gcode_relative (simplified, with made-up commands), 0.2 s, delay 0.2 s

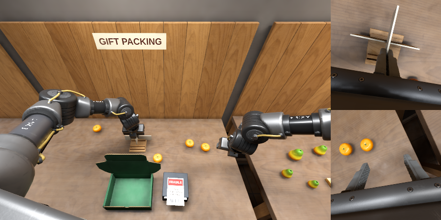R 567 -170 183, 42 0 -91, 0 -100 0, 75. L 584 318 87, 25 6 -97, 26 -97 0, 2. Base. Head 15 45. Camera 129 21 820, 68 18 -71, 26 -97 0

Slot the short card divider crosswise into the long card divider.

T2 G91 G1 X0.8 Y-0.1 Z-4.9 A0.0 B0.0 C0.0 S3.5
